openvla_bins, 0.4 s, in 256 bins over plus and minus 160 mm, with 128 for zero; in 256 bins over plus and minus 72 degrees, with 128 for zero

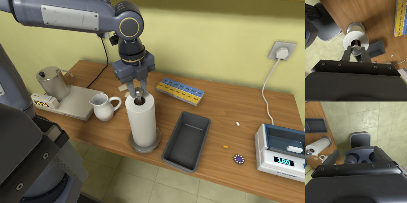R -106 119 156, 4 68 73, -36 69 -62, 110. L -46 -34 570, 5 68 73, 82 -44 36, 30. Camera 675, -5 -68 -73

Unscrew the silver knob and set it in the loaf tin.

128 128 128 128 128 128 255 128 127 127 124 71 67 55
